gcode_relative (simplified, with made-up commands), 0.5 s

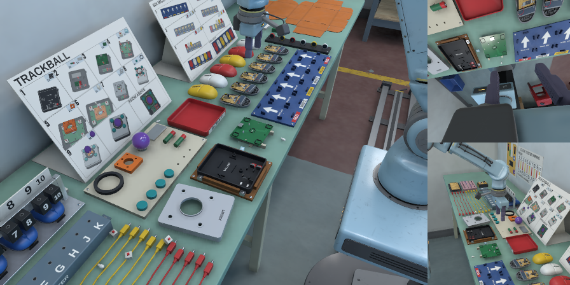R 525 -78 246, 0 0 -100, 0 -100 0, 57. Camera 218 753 680, 34 -68 -65, -90 -44 0

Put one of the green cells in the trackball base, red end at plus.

G91 G1 X60.6 Y93.4 Z-55.2
